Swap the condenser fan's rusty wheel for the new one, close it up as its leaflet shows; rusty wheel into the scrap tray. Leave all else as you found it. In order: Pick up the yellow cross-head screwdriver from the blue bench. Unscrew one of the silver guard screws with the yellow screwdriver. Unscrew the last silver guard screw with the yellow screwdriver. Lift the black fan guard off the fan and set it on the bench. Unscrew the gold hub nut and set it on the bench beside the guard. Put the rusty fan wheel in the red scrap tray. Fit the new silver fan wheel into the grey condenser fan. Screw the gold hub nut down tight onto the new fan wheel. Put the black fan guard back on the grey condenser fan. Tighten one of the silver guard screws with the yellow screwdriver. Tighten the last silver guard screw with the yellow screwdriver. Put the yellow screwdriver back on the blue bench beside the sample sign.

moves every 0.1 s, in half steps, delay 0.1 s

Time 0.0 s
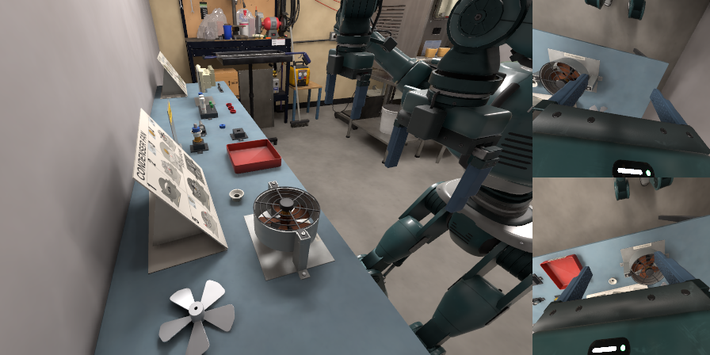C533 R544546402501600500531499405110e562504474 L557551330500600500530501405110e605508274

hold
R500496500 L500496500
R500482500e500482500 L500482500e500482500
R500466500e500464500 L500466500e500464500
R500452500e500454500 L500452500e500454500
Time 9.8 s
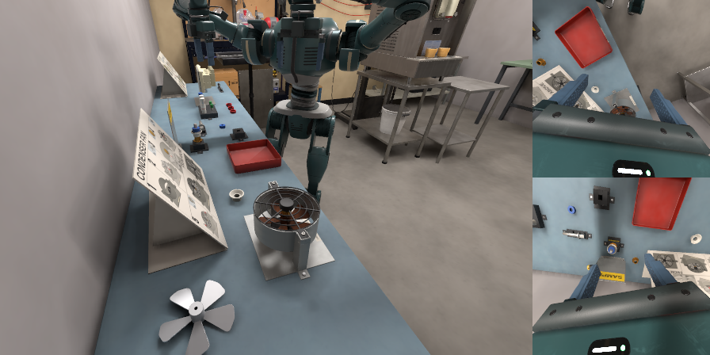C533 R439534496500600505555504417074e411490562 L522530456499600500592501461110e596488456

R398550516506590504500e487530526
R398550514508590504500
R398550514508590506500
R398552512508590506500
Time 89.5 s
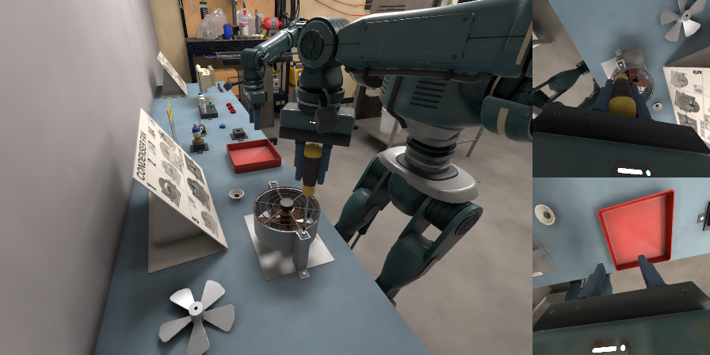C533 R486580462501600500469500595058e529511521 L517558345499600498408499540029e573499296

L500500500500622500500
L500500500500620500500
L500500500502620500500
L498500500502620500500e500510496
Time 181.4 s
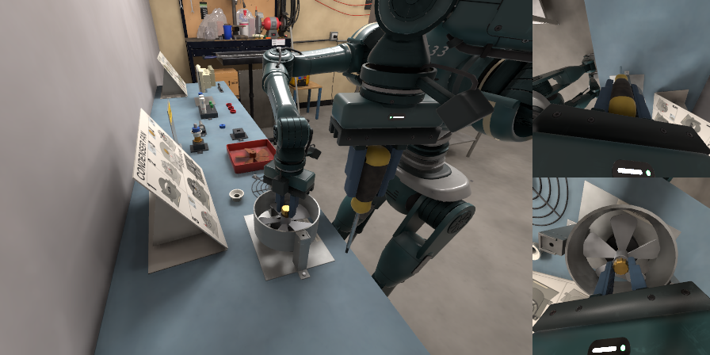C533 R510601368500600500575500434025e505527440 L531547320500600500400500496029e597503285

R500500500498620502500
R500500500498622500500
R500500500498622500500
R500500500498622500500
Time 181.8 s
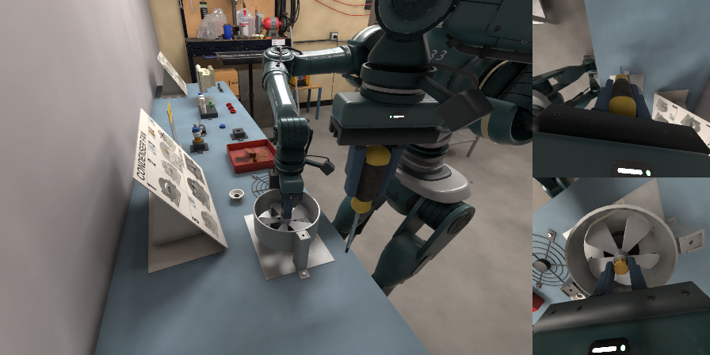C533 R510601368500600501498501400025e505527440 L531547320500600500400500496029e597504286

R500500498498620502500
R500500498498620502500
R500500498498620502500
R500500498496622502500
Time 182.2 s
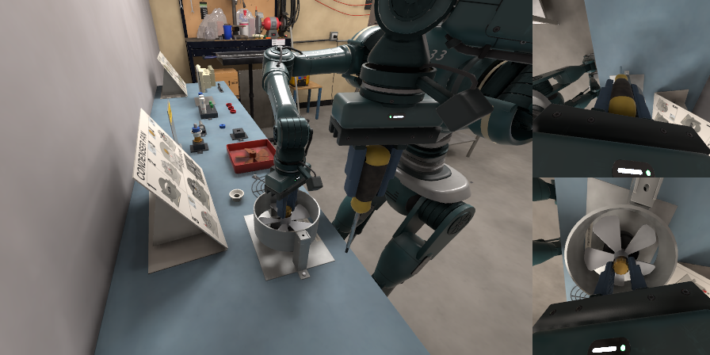C533 R510601368500600501422501437025e505527440 L531547320500600500400500497029e597504286

R500500498496620502500e500492498
R500500498498620502500
R500500498498622502500
R500500498498624502500
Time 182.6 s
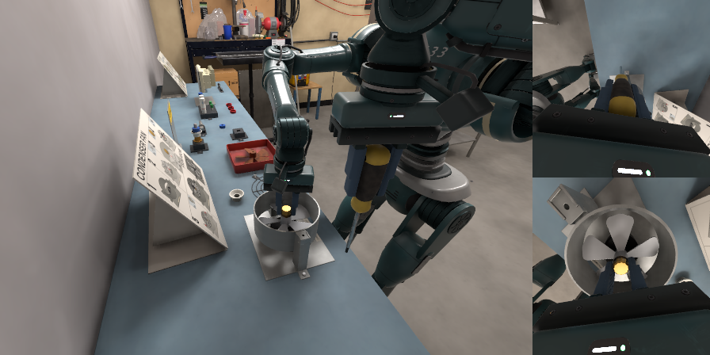C533 R510601368501600501402501519025e505526440 L531547320500600500400500497029e597503286

R500500498498622504500
R500500498500622502500
R500500500500620502500
R500500500500622502500
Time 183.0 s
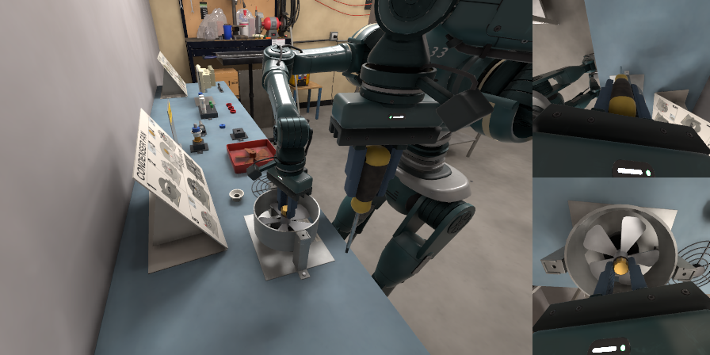C533 R510601368500600500452500588025e505525440 L531547320500600500400500496029e597503285

R500500500498622502500e500492496
R500500500498620502500
R500500500498620502500
R500500500498620500500
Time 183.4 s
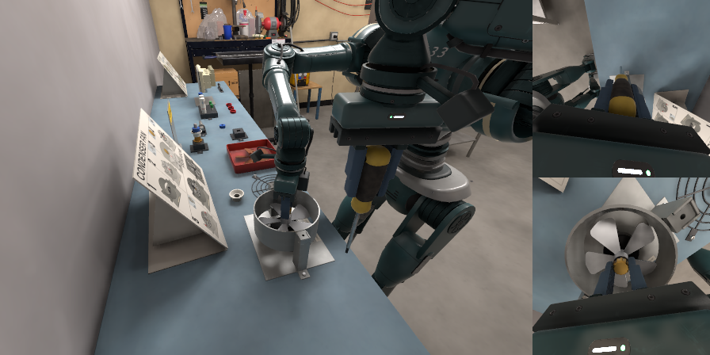C533 R510601368500600500536500593025e505524440 L531547320500600500400500496029e597503285

R500500500498596500500
R500500500498548500500
hold
hold
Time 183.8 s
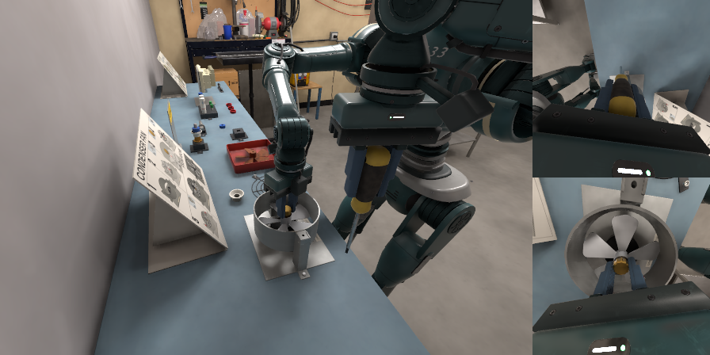C533 R510601368500600500579500561025e505524439 L531547320500600500400500496029e597503285

R500500500500500500512
hold
hold
hold
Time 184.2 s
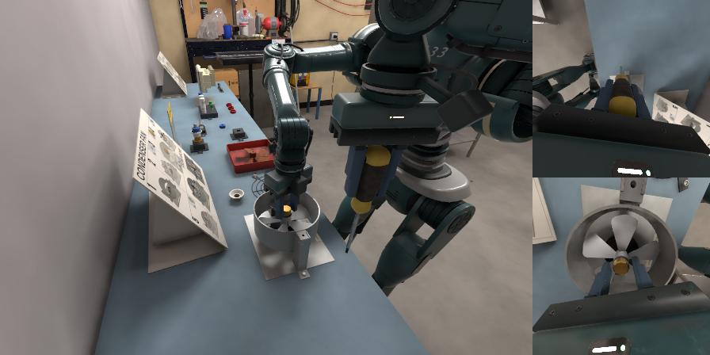C533 R510601368500600501579500561037e505524439 L531547320500600500400500496029e597503285

R500500500500492500500
R500500500500452500500
R498500500500406500500
R498500500500382500500
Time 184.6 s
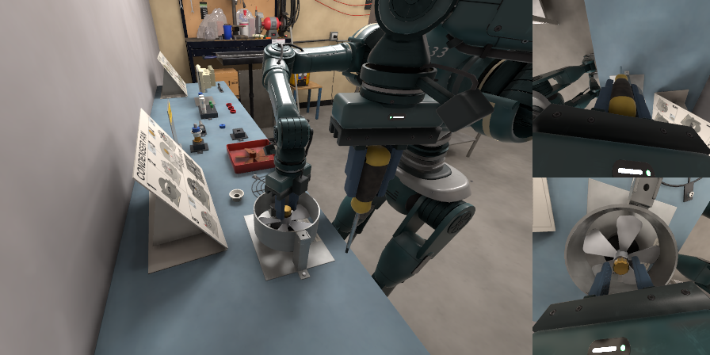C533 R510601368500600500563500578037e505524439 L531547320500600500400500496029e597503285

R500500500502380500500
R500500500502378500500
R500500500500378500500
R500500500500378500500
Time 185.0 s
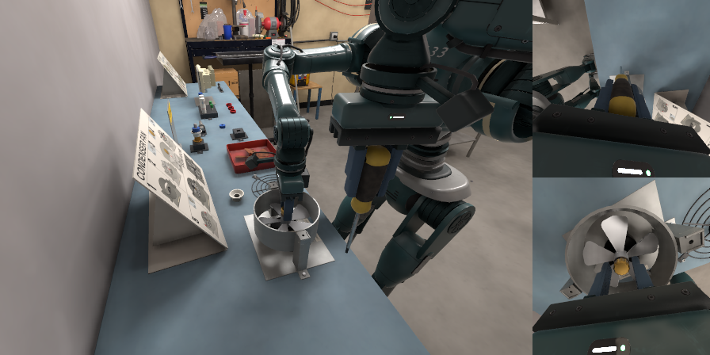C533 R510601368500600500480500598037e505525440 L531547320500600500400500496029e597503285

R502500500502378500500
R500500500502376500500
R500500500502378498500
R500500500502378498500e500498502
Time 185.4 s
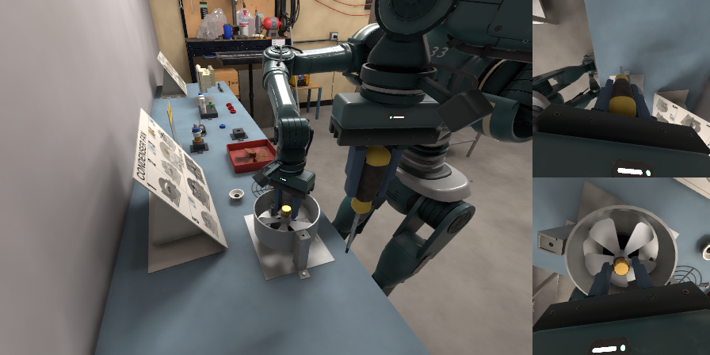C533 R510601368499600500412499547037e505526440 L531547320500600500400500496029e597503285

R500500500500378500500
R500500500500378500500
R500500500502378500500
R500500498502378500500
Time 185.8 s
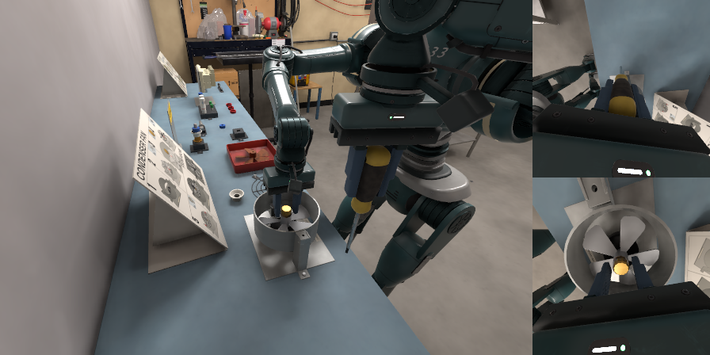C533 R510601368500600500408500462037e505526440 L531547320500600500400500496029e597503285

R500500498502380498500
R500500500502378498500
R500500500500376500500
R500500502500376500500
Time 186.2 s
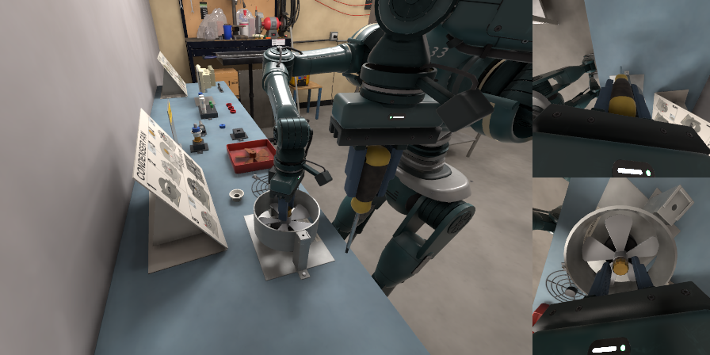C533 R510601368500600500471500404037e505527440 L531547320500600500400500496029e597503285

R500500500502380500500
R500500500502394500500
R500500500502414500463
R500500500500450500500
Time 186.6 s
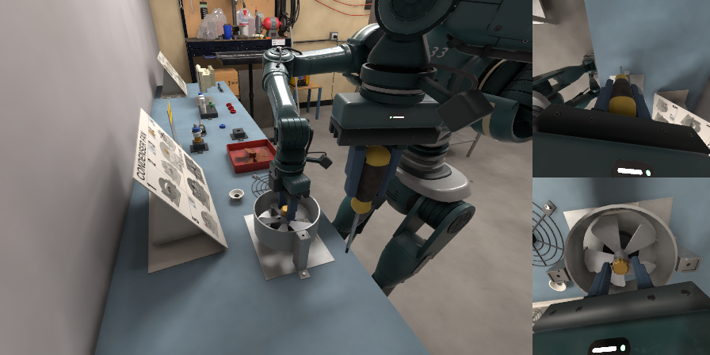C533 R510601368500600500549500413037e505527440 L531547320500600500400500496029e597503286

R500500500500480500500
hold
R500500500500508500500
R500500500500546500500
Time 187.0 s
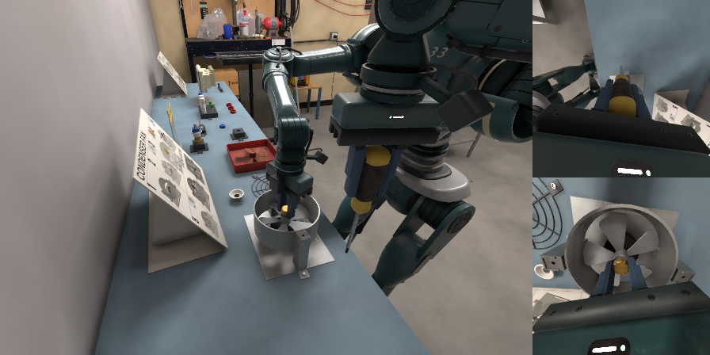C533 R510601368499600500561500421025e505527440 L531547320500600500400500496029e597503286

R500500500500588500500e500494500
R500500500498610500500 Le500500500
R500500500498612500500
R500500500498612500500
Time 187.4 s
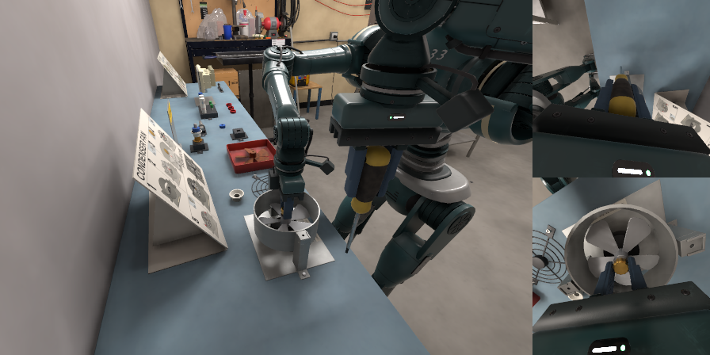C533 R510601368500600501505501400025e505526440 L531547320500600500400500497029e597504286

R500500498498612500500
R500500498498612502500
R500500498498614502500
R500500498498612502500
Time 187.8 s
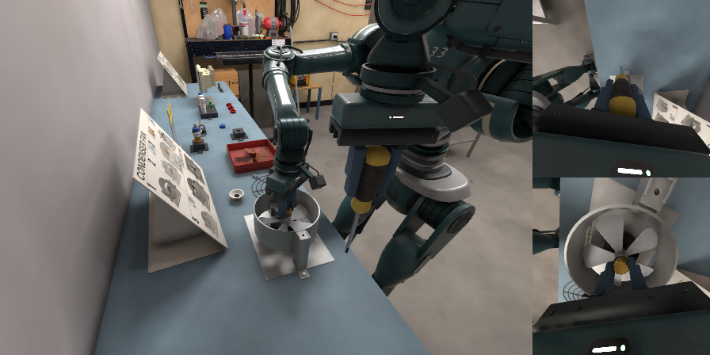C533 R510601368500600501431501428025e505526440 L531547320500600500400500497029e597503286

R500500498496612502500
R500500498496612502500
R500500498498614502500
R500500498498614502500
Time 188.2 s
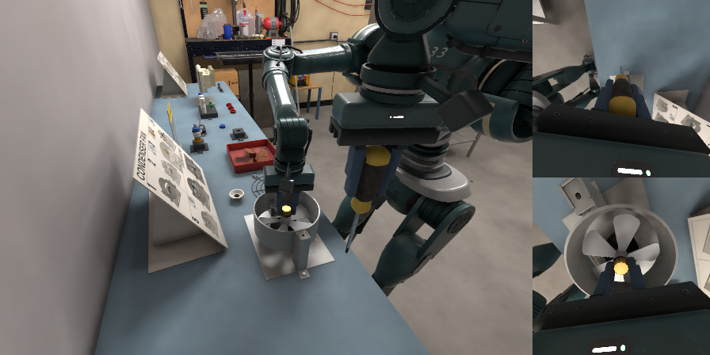C533 R510601368501600500400501500025e505526440 L531547320500600500400500496029e597503286

R500500498498614502500
R498500498500612502500
R498500498500612502500
R498500498500614504500
